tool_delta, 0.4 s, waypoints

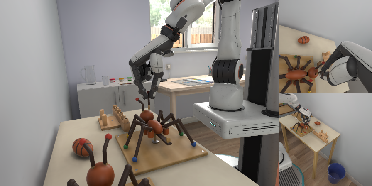R 23 126 568, 4 100 4, -97 3 24, 0, tips 21 54 177, 23 77 178, 9 64 89, -15 61 80, -32 59 72. Base. Camera 992, -1 21 98, 100 5 0

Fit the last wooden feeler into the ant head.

R500499502500501507500t502519494i503482493m500500500r501500501l501500500 B500500500
